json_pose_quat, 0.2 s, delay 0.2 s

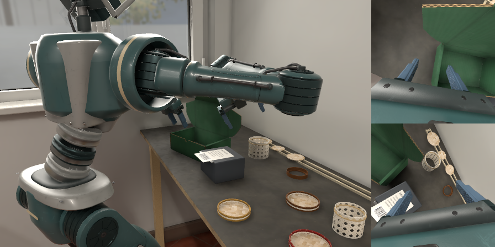R 430 -269 197, 57 -9 -82, 57 -67 47, 110. L 491 79 101, 41 -13 -90, -23 -97 3, 70. Base. Camera -416 -701 454, 74 61 -29, 63 -78 -2
{"right": {"position": [0.430, -0.269, 0.197], "rotation": [0.160, 0.879, 0.370, 0.255], "gripper": 0.110}, "left": {"position": [0.491, 0.079, 0.101], "rotation": [0.041, 0.969, -0.110, 0.217], "gripper": 0.070}, "base": [0.000, 0.000, 0.000]}

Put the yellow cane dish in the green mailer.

{"right": {"position": [0.360, -0.325, 0.161], "rotation": [0.060, 0.876, 0.430, 0.208]}, "left": {"position": [0.526, 0.149, 0.120], "rotation": [0.050, 0.956, -0.244, 0.154], "gripper": 0.091}}
